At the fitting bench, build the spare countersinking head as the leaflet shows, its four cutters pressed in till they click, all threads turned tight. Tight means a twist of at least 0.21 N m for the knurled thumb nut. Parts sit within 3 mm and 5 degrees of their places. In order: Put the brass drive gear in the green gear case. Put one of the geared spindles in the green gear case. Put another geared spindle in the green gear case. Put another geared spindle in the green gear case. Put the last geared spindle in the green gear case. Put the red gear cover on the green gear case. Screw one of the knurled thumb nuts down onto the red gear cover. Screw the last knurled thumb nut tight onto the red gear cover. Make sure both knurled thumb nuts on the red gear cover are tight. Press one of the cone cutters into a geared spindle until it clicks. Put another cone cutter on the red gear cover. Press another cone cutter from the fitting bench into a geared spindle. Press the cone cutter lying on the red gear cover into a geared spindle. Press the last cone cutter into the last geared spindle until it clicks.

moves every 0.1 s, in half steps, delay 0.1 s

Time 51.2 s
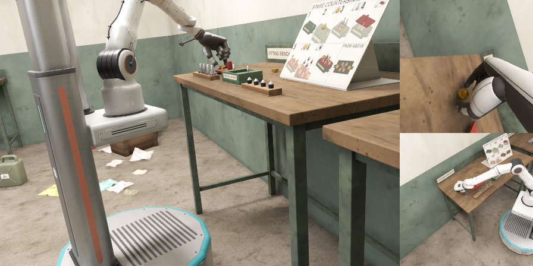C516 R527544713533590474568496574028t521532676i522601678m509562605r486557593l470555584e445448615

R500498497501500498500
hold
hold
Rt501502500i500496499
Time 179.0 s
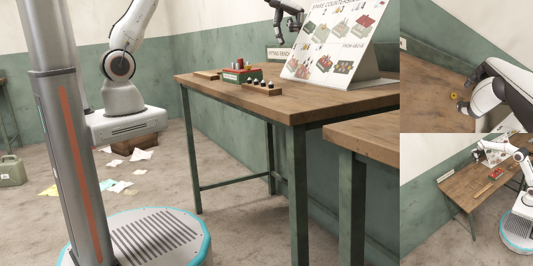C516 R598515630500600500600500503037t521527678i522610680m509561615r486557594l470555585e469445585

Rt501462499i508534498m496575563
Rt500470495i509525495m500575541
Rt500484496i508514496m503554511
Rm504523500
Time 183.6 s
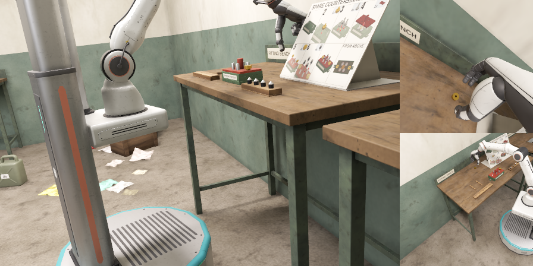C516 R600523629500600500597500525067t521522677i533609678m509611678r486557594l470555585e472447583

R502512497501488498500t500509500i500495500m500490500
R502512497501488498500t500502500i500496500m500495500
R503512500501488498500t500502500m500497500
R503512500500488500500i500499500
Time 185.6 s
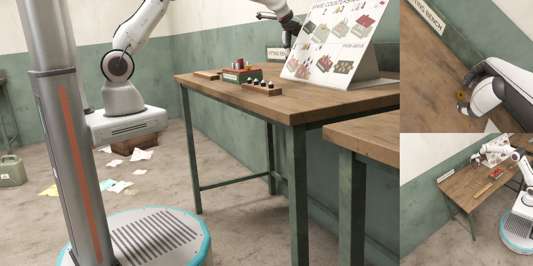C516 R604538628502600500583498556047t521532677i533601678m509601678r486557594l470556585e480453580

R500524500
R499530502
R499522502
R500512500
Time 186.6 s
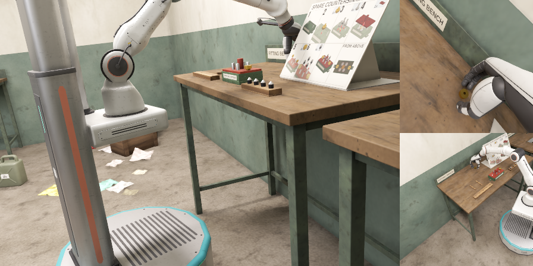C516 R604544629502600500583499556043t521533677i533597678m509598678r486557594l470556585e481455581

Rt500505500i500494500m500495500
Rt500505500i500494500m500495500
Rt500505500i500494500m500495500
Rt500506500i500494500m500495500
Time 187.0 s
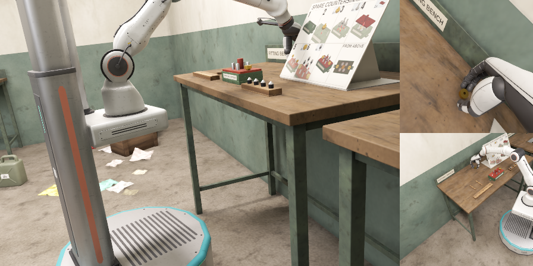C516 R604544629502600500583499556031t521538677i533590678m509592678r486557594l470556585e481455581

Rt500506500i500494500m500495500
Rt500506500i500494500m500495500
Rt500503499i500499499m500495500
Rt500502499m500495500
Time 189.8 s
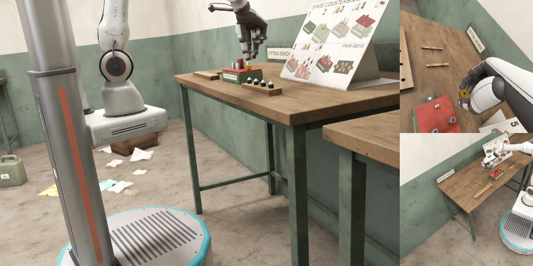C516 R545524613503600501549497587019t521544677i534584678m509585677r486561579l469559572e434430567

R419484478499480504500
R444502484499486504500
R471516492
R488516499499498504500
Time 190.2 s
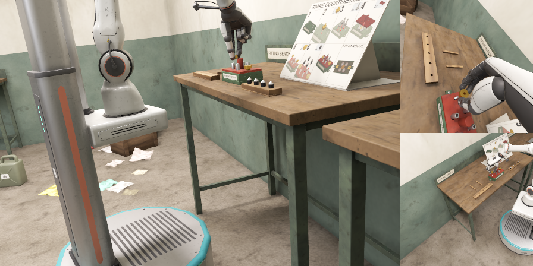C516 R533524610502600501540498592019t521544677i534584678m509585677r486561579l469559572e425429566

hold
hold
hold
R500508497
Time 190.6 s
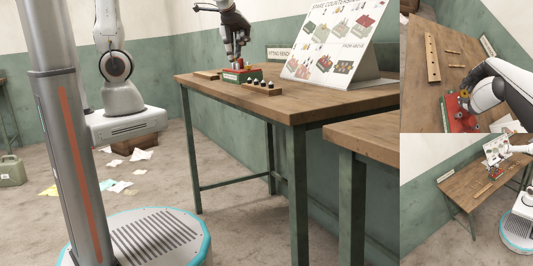C516 R532525610501600501540499592019t521544677i534584678m509585677r486561579l469559572e426429566

R500520497500498500500
R500524497
R500522497500504500500
R498512499500528500500
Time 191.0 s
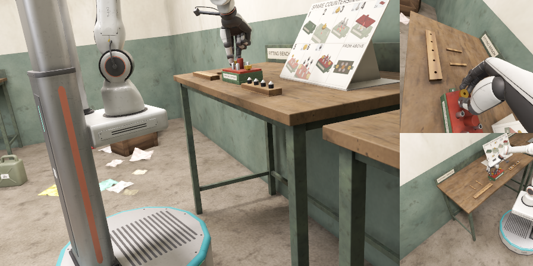C516 R533530609501600501540499592019t521544677i534584678m509585677r486561579l469559572e427429566

R498504499500552500500
R498500499500558500500
R498500499498552499500
R498500499498548499500
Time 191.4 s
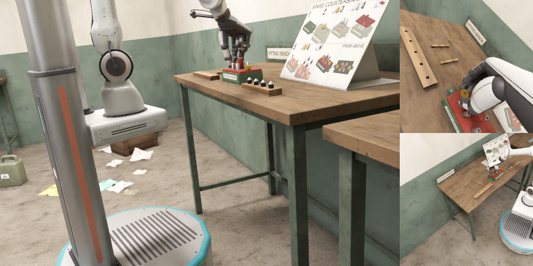C516 R533530609500600501572499570019t521544677i534584678m509585678r486561579l469559572e418429565

R498500499498544499500
R498502499498540499500
R498502499498536499500
R497502498497534500500
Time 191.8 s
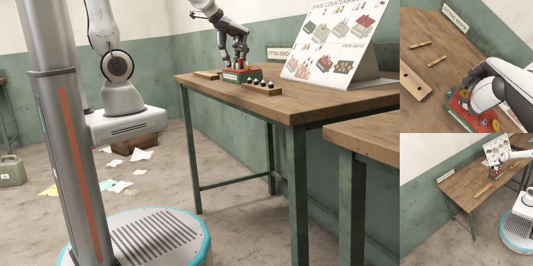C516 R533530610501600501589499545019t521544677i534584678m509585677r486561579l469559572e412429563

R500502497497534500500
R500500497497524500500
hold
hold
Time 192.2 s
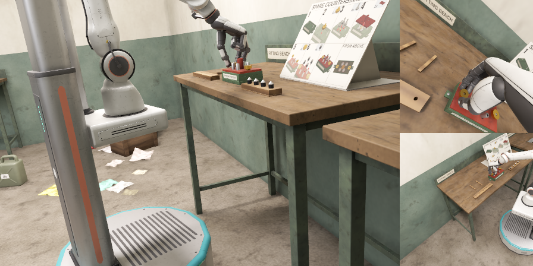C516 R533530610501600500596499529019t521544677i535585678m509585677r486561579l469559572e411429562

hold
R508502522500500497500t503512497i498492498m500495498
R521504544501498493500t500502500i500499500m500499500
R539502548t501502500i501504501m500502501
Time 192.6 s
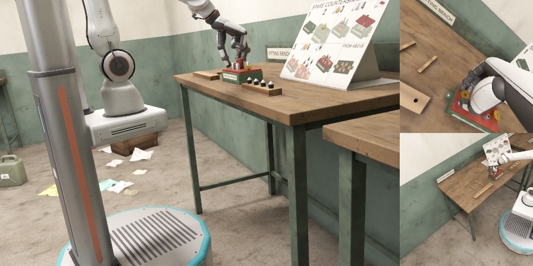C516 R534531614503600500596497529020t523539678i533579677m509583677r486561579l469559572e413429562

R552500528t498503499i501508501m500504501
R550500494t497501499i500505500m500504500
R541498466t497498499i500504500m500504500
R520498447501500498500t496492500i500510500m500508500r500498503l501498503
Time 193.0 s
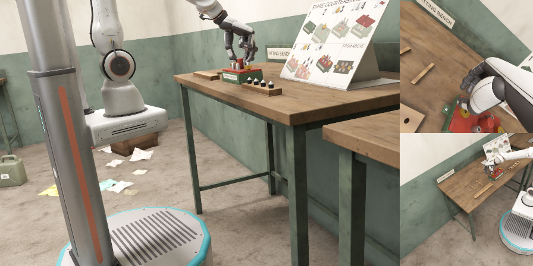C516 R544531615503600500595497530022t525544676i534587678m509588677r486561579l469559572e422429566

R497500445t495489500i500508500r500498505l501497504
R469500458t495487501r500497510l501497508
R450502479t497486501m500502500l500499505
R451500508t500489501r500500505l500499503
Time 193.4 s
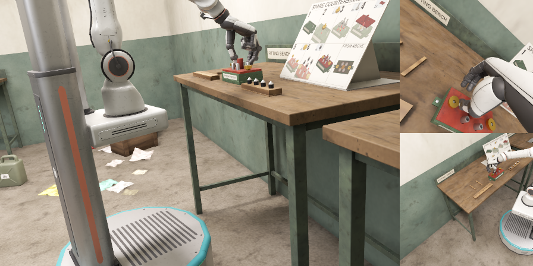C516 R540531606504600501595496530039t518534676i534595678m509595678r486558588l469556580e415429564

R467498530r500500503l500500502
R484500543t502504500r500500503l501500502
R499500547t502507500l501500502
R522500537t503509500r500499502l501500503
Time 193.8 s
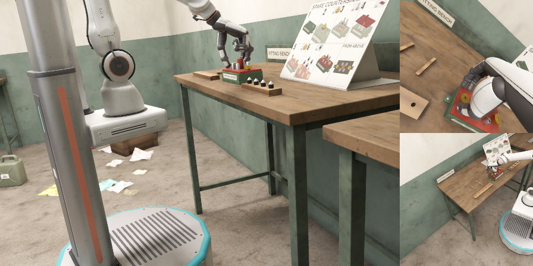C516 R535531615504600500595496530043t520531677i534595678m509595678r486558592l470556582e414429563

R543498520t502509500r500499502
R549500492t500508499
R541498466t497507499
R520498447
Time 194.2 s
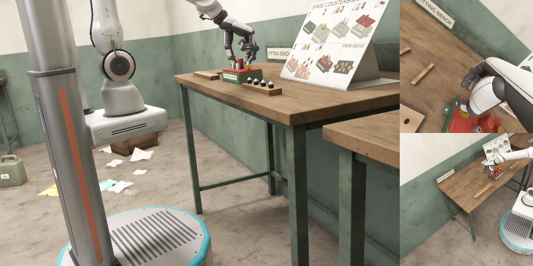C516 R544531615503600500596497529031t527543676i534595678m509595678r486557594l470556584e422429566

R496500444t492498500
R470502457t494494501
R454502477t496491502
R455500506t499491502
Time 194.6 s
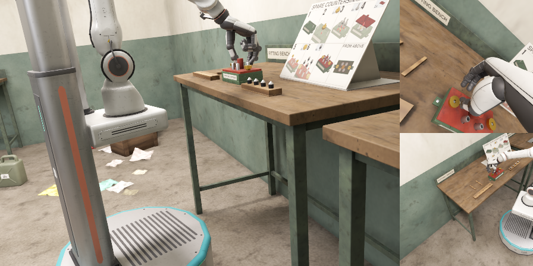C516 R540531607504600501595496530032t518542676i534595678m509595678r486557594l470556584e415429564

R464500530t501493501
R481500544t504496501
R499498547t507500500
R524500541t508504500
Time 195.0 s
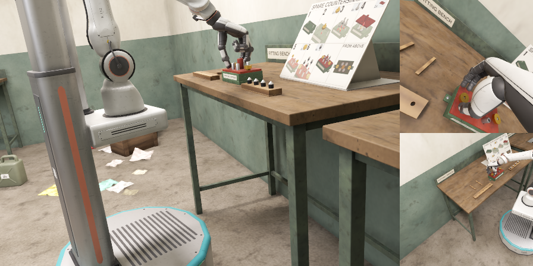C516 R535531614504600500595496530045t517529678i534595678m509595678r486557594l470556584e414429562

R543500526t507508499
R548500494t502509499
R541498466t500507499
R520498447t495505499
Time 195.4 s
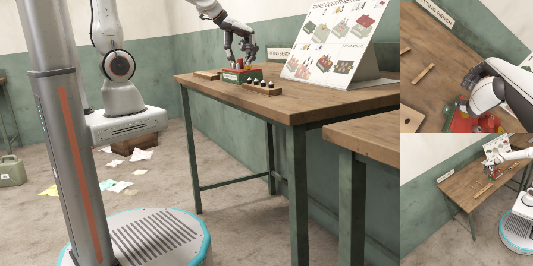C516 R544531615503600500596497529033t530540676i534595678m509595678r486557594l470556585e422429566

R498500443t491500499
R471502455t490494501
R453504476t493490501
R452502506t497489502
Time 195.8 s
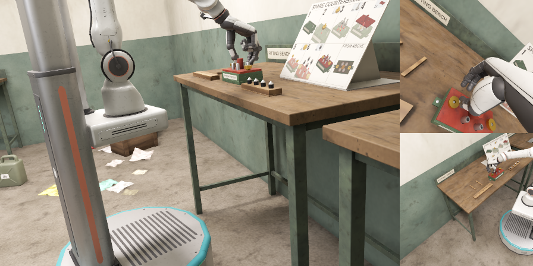C516 R540531607504600501595496530031t518543675i534595678m509595678r486557594l470556585e416429564

R464500530t500491502
R481498544t503495501
R498500549t506500501
R523500538t508504500
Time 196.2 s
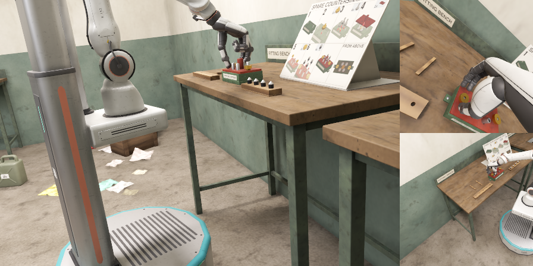C516 R535531614504600500595496530045t516529677i534595678m509595678r486557594l470556585e414429562

R544500524t507508500
R549500495t503509499
R540500468t499509499
R520500447
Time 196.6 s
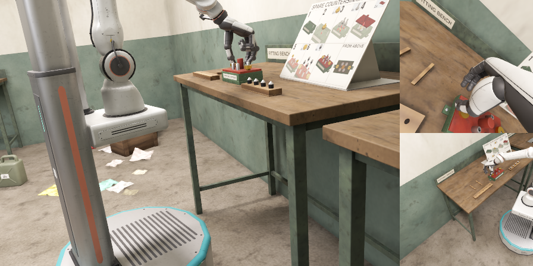C516 R544531616503600500596497529034t530540677i534595678m509595678r486557594l470556585e422429566

R498500440t491501499
R470502454t490495500
R452502478t493491501
R454502507t497489502
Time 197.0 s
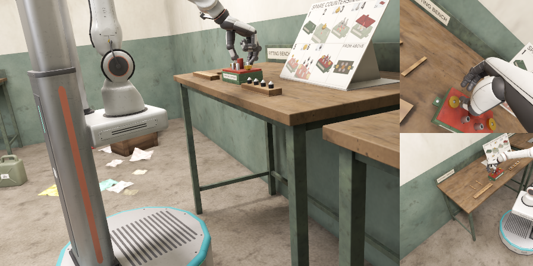C516 R540531607504600501595496530030t518544675i534595678m509595678r486557594l470556585e415429564

R466500527t500491502
R483500522t504495501
Rt507499500
R499500502t507501500
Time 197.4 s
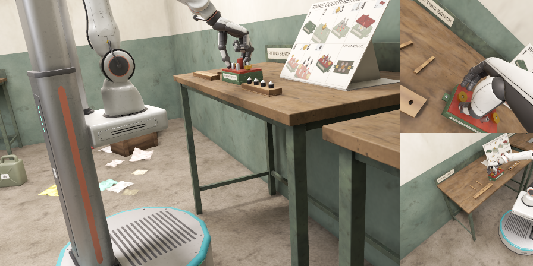C516 R535531610504600500595496530042t517532677i534595678m509595678r486557594l470556585e412429562

Rt507503500
R500500503t505505500
R501500521t504506500
R503500538t503507499
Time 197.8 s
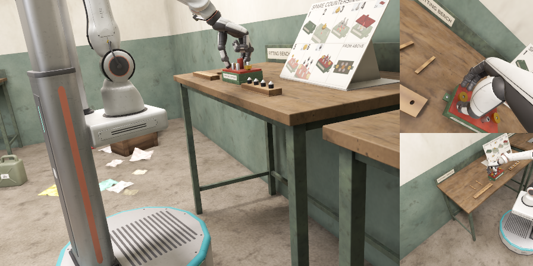C516 R535531612504600500595496530042t521531677i534595678m509595678r486557594l470556585e413429562

R523502538t503508499
R543502523t501508499
R548500494
R538498467t498503500
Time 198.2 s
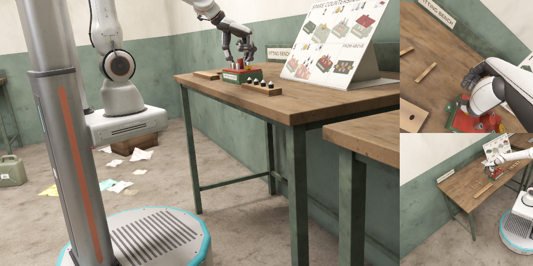C516 R542531617503600500595497530034t527540676i534595678m509595678r486557594l470556585e421429565

R519498449t496501500
R498500443t493497500
R470502457t493493501
R452502478t495491501
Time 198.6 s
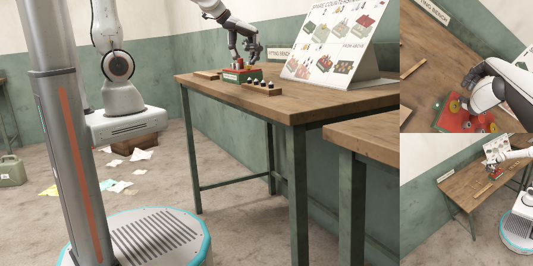C516 R543531607504600501595496530028t521546675i534595678m509595678r486557594l470556585e418429565

R452500506t498489502
R464500530t501491501
R480500545t504495501
R496500548t507500500
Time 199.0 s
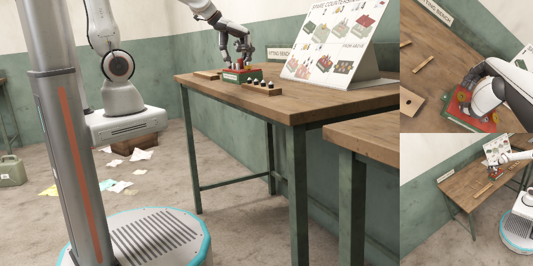C516 R535531612504600500595496530043t514530677i534595678m509595678r486557594l470556585e413429562

R522502540t508504500
R543502523t507507500
R548500494t503509499
R540500468t500509499
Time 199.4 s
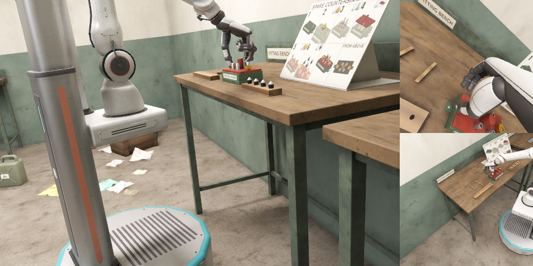C516 R542531617503600500595497530041t527533677i534595678m509595678r486557594l470556585e421429565

R519500449t496507499
R498500443t491502500
R470502457t491495501
R452502478t493492502
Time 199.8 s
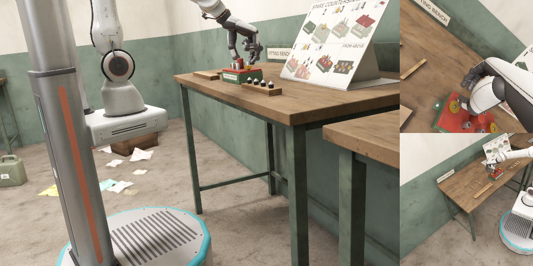C516 R543531608504600501595496530027t521547675i534595678m509595678r486557594l470556585e418429565

R451502505t497489502
R464502530t500490502
R482500547t504493501
R491500548t508498501
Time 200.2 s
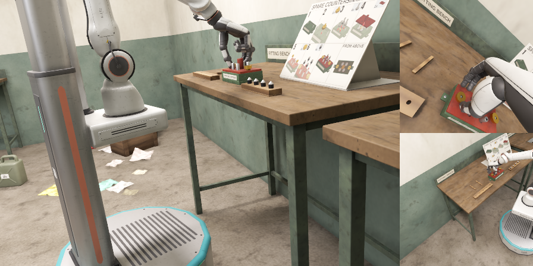C516 R535531612504600500595496530043t512531677i534595678m509595678r486557594l470556585e413429562

R479502527t510504500
R466502494t509507499
R482500451t505504499
R511500430t503503499
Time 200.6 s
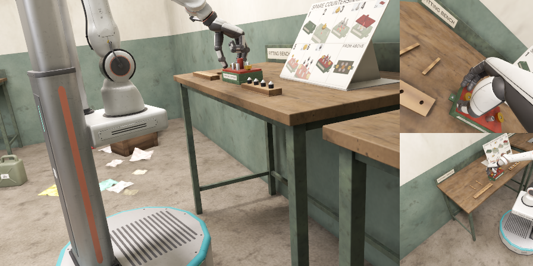C516 R531531611504600500595496530038t524536677i534595678m509595678r486557594l470556585e409430561

R535500454t500502500
R543500493t498501500
R518500522t497500500
R489500537
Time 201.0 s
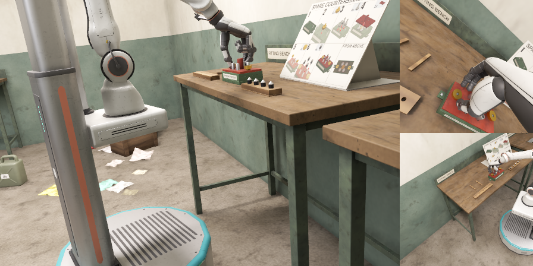C516 R537531607503600501595497530039t520535677i534595678m509595678r486557594l470556585e414429563

R485500549t501504500
R490500553t506505500
R480500530t509509500
R466500494t508511499
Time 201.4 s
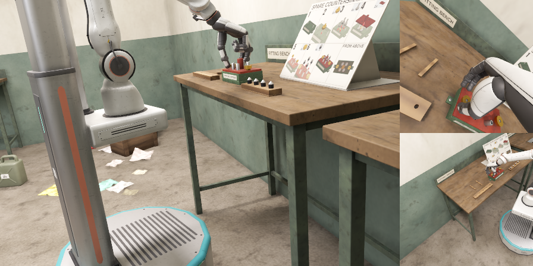C516 R534531616504600500595497530037t521537677i534595678m509595678r486557594l470556585e413429562

R481500453t502504500
R511500430t499499500
R538500451
R543500490t497497500
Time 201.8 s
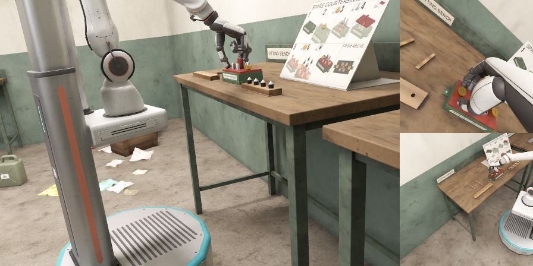C516 R535531605504600501595496530035t522539677i534595678m509595678r486557594l470556585e410429562

R517500523
R489500540
R482500549t503500500
R488500551t509502500
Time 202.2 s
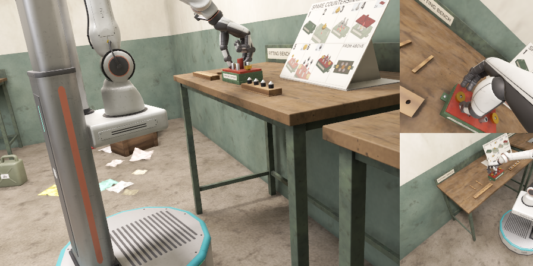C516 R535531611504600500595497530042t513531677i534595678m509595678r486557594l470556585e414429562

R480500530t512507500
R467502497t509510499
R476500472503492500500t502504500
R502500458502484501500t499501500
